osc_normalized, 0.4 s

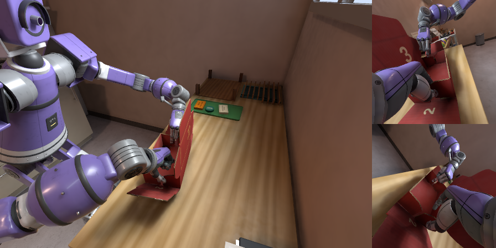R 543 -106 904, 27 5 -96, -2 100 5, 21, tips 15 22 125, 15 73 126, 7 43 71, -10 40 66. L 508 106 861, -14 -28 -95, -29 93 -23, 0, tips 13 -42 123, 17 -53 126, 6 -45 63, -10 -43 54. Base. Camera 691 -450 1372, -16 79 -59, 98 19 -2

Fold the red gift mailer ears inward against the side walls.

[-0.107, -0.414, 0.265, 0.136, 0.276, 0.000, 0.43, 0.000, 0.000, 0.000, 0.000, 0.000, 0.000, -0.006, 0.000, 0.018, 0.000, 0.000, 0.000, 0.000, 0.000, 0.000, 0.000, 0.000, 0.000, 1.00, 0.000, 0.000, 0.000, 0.000, 0.000, 0.000, 0.000, 0.000, 0.000, 0.000, 0.000, 0.000, 0.000, 0.000, 0.000]
